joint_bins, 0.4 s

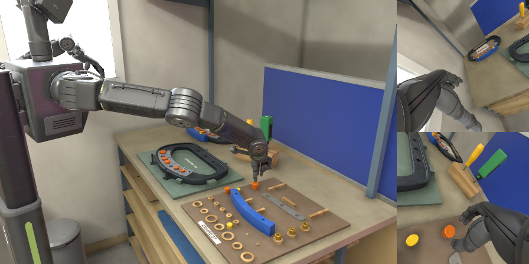R joints 83 54 -123 52 -29 30 121, 599 -458 65, 0 -1 -100, 92 39 0, 40, tips 13 13 105, 20 66 105, 5 66 105, -8 34 56, -18 32 49. L joints -67 78 94 128 86 -81 27, 383 400 368, 1 0 -100, -100 0 -1, 81, tips 13 10 103, 18 -89 104, 3 -90 105, -11 -90 102, -24 -88 86. Torso joints 771. Base. Camera -247 -1087 609, 62 71 -33, 74 -67 -2

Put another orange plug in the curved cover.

113 122 137 118 134 126 119 125 128 128 128 128 128 128 128 128 128 128 128 128 128 128 128 128 128 128 128 128 128 128 255 128 128 128 128 128 128 128 128 128 128 128 128 128 128 128 128 128 128 128
